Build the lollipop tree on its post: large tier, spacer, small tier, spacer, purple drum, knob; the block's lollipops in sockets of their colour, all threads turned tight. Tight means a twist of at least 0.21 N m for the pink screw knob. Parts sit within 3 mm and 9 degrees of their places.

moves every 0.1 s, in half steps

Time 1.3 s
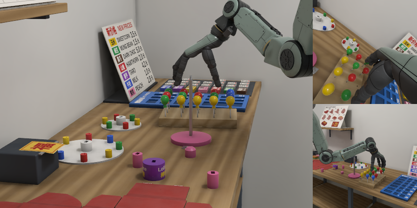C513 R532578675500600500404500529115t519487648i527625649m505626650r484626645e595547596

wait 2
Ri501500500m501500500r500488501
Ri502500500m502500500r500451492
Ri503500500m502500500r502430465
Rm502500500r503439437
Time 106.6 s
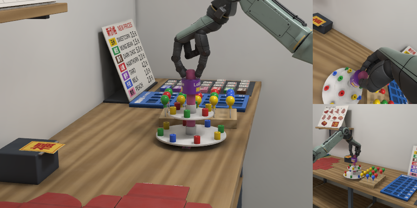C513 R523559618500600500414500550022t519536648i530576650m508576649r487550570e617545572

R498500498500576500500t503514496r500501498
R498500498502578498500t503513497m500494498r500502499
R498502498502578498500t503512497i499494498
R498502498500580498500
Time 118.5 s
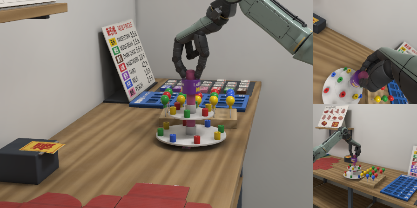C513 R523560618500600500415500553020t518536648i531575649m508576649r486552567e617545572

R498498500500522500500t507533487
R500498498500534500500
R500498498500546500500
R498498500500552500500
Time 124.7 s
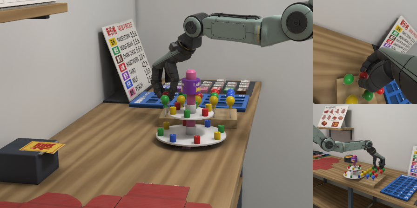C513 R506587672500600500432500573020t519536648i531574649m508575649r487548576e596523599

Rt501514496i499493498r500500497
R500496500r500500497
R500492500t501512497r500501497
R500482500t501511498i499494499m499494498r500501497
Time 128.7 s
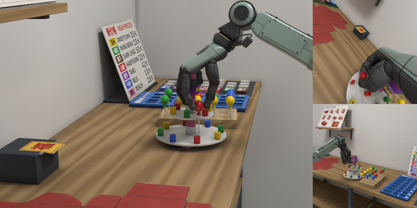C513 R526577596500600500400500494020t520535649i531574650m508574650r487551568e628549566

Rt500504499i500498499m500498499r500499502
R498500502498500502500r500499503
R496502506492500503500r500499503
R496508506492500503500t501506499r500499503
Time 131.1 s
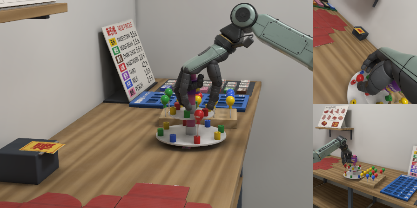C513 R527575597498600494400498496044t519524649i531587650m509587650r487549574e629549566

R503416508500510500500i500504500r500499506
R507410519500516498500r500500504
R512414531500522498500
R515424541500524498500
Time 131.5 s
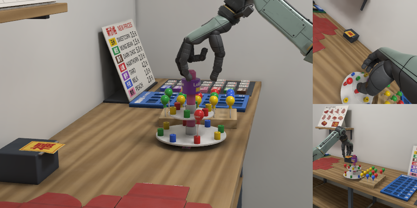C513 R529556602497600495400498509048t519523648i531589650m509589650r487548579e624547570

R520442554500526498500
R525460568500528498500
R530478577502530498500
R534496583502534496500
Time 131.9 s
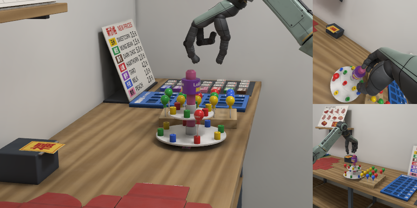C513 R535549617497600496405499532048t519523648i531589650m509589650r487548579e621545575

R534510585502534496500
R532520583502534498500
R532528579502536498500
R530534579502536498500
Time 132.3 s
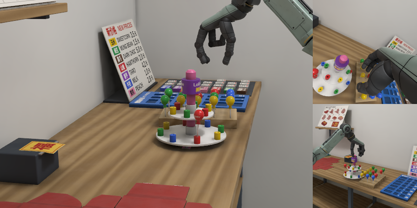C513 R542553636498600497417500556048t519523648i531589650m509589650r487548579e624546578

R530538579504534498500
R532540581504534498500
R534542583502536498500
R534542585502534498500
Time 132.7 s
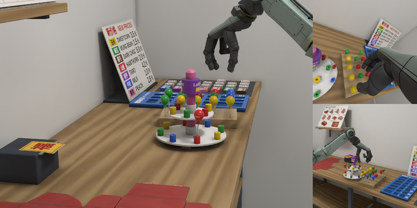C513 R550562654499600498436501576048t519523648i531589650m509589650r487548579e626546580

R533544587504530498500
R534548585504528498500
R530548579502522498500
R527546568502514498500
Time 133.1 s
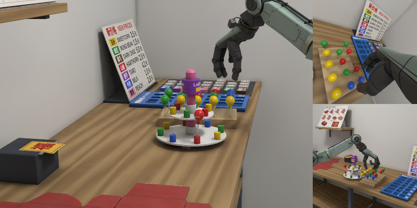C513 R557572672500600499451501587048t519523648i531589650m509589650r487548579e626544585

R518540548502508498500
R508532523
R501518508
R500508500
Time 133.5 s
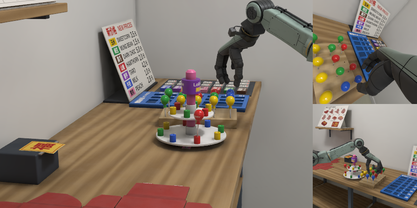C513 R559578678500600499453501588048t519523648i531589650m509589650r487548579e627544587

hold
hold
R500502500m500499500
R500510500502500502500t500504500i500496500m500496500
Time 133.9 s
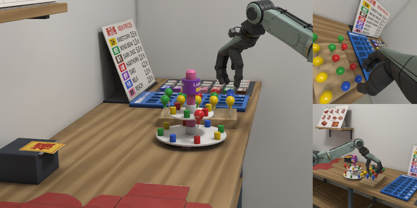C513 R559578677500600500453500588047t519523648i531589650m509589650r487548579e627544587

R500520502t500507500i500493500m500492500
R500530502t500510500i500490500m500490500
R500534500t500511500i500489500
R502530500i500495500m500494500
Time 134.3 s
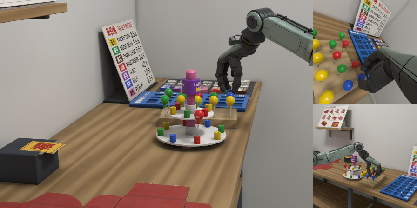C513 R559585678500600500453500588025t519534648i531578650m509578650r487548579e628544586

R502520500t500503500i500496500m500496500
R500510500t500499500i500499500m500499500
Rt501506498i499495499m499497498r500500499
Rt502515496i499492498m499494497r500500496
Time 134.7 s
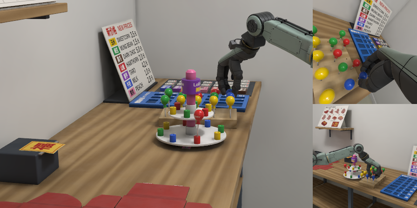C513 R559587678499600500453499588023t519535648i531576650m508576650r487548579e628545585

Rt502516495m499493497
Rt501511497i499495498m500496498r500500496
R500498500i499494498m500495499r500500497
R500494500r500500497
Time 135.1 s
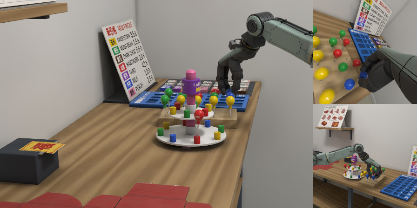C513 R559587678499600500453499588020t520537648i531576650m508576649r487549574e628545585

R500488500r500501497
R500478500
R500468500t500509498r500501497
R500464500m500496498r500501497
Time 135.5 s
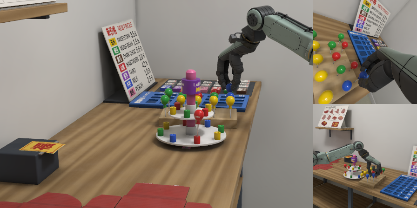C513 R559581678499600501453499588020t520536648i531575650m508575650r487550570e628544586

R500468500t500508498r500501497
R500482500i499495499m500497499
Rr500501498
hold
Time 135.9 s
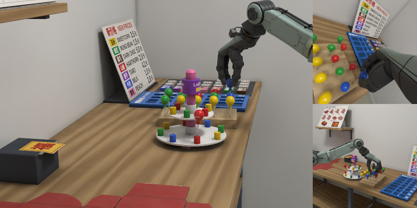C513 R559578678499600500453499588020t519536648i531575650m508576650r487551568e627544586

hold
R498480498
R496460498t500507499
R485438493500496500500
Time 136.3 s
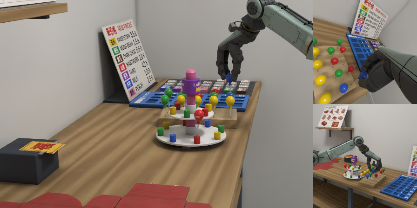C513 R559572677499600500453499588021t519536648i531575650m508576650r487551567e627543587

R471426486500494500500
R450428478500492498500t501509498
R430442469500490498500
R417460461500488500500t501506498i500497499m500498499
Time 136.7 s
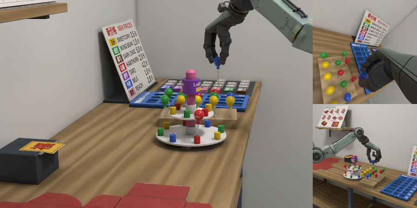C513 R546558672500600501447499585020t519536649i531575650m508575650r487551567e619540591

R409476457500486500500t501504498m500499499r500500501
R407486455500486500500t501504499
R410494451500486502500t501506499i499497499r500500502
R418498442498484502500t501509498i499496499m500497499r500500501
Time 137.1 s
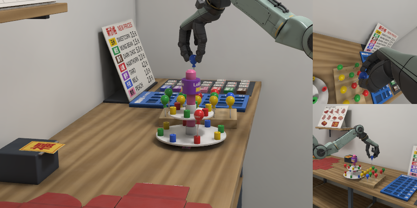C513 R525555661500600501438499578021t519536648i531575650m508576649r487551568e609535591

R425496432498484500500t501512497i499494498m500496499
R436496421500484500500t501509498i499495499r500500499
R447496412500484502500
R463498405500484502500
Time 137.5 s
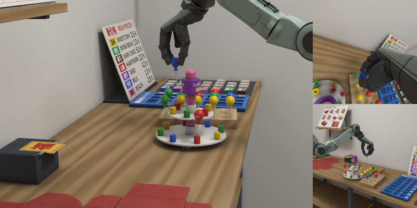C513 R512554643500600501428499570020t519536648i531575650m508576649r487551568e603534585

R476496400500484502500
R488498397500484500500m500497499
R496502397498484500500t501508498
R500512400498486500500
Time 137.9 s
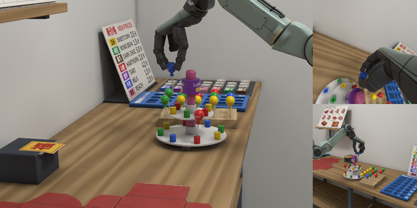C513 R509554620499600501420499561020t519536648i531575650m508576649r487551568e605538575

R501524404498488500500t501509498i499494498
R503544414498488500500t501508498i499495498
R501560430500490500500t501509498
R502572454500494500500t501508498
